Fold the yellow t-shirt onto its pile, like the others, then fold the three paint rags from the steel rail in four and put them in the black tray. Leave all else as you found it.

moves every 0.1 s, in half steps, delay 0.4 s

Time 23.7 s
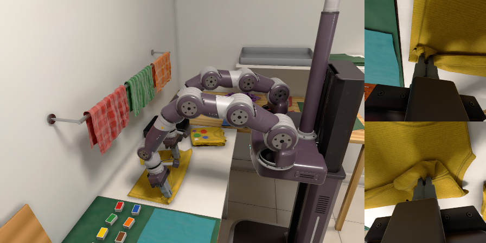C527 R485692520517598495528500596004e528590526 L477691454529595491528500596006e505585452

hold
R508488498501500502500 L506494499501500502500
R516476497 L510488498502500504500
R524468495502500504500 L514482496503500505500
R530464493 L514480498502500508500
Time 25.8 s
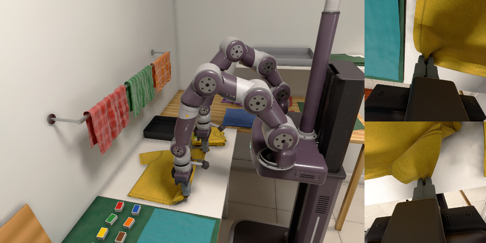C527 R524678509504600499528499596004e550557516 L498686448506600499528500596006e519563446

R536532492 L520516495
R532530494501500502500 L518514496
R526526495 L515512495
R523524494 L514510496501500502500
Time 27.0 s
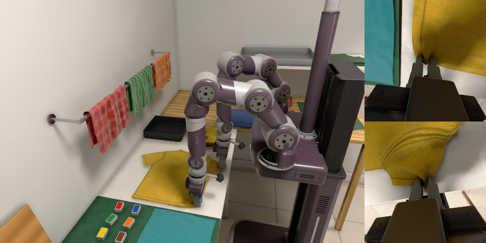C527 R541695504500600500528500596014e548569506 L508695445500600500528500596014e517569444

R502498499
hold
R501490502500494500500 L503490501500504500500
R501480502500488500500 L503480501500510500497
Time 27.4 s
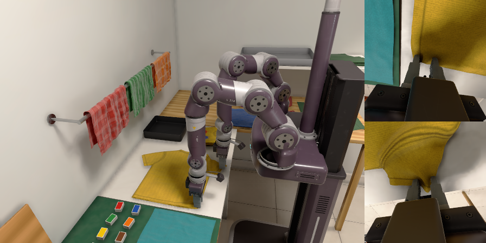C527 R541695504500600500528500596034e549569507 L508695445500600500528500596034e517569444

R503476501500478500500 L500474500500518500500
R503476501500470500500 L500474500500526500500
R501476502500464500500 L502476499500532500500
R501478502500464500500 L500478500500532500500
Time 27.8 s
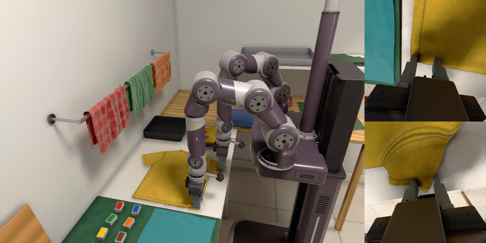C527 R541693504500600500524500597034e550567508 L508693445500600500531500595031e518567444

R503484501500464500500e511488506 L500486500500532500500
R503494501500464500500 L500494500502530499500
R503498501499464498500 L502498499502530499500
R501500502499464498500 L500498500500532500500
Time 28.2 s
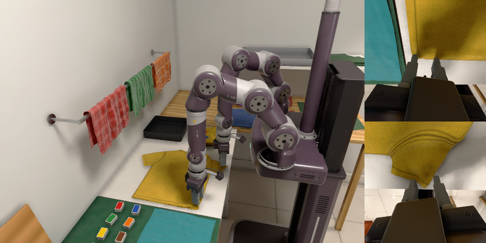C527 R541689504500600500499500600034e552563508 L507688444500600500551501586031e519562444

R503500501500464500500 L500498500500532500500
R503498501500464500500e506502504 L503498501500532500500
R503498501500464500500 L503498501500530500500
R503498503500464500497 L500498500500530500500
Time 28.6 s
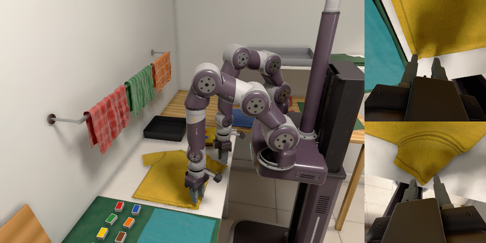C527 R541688504500600500472500596034e553562509 L507688444500600500570500572031e518562444

R501498502498462501500 L500498500502532499500
R501500502498462501500 L500498500502532499500
R503500501500464500500 L500498500501530502500
R503498501500464500500 L500498500501530502500
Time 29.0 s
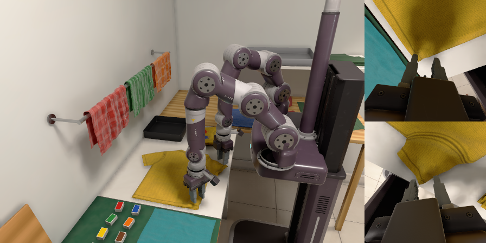C527 R541688504500600500447500585031e554562509 L507688444500600500584500554031e517562444

R503498501500464500500e501502502 L502498499500530500500
R503500501500464500500 L502498499500530500497
R501500502500464500500 L503498501500532500500
R501498502500464500500e503500505 L500498500500532500500
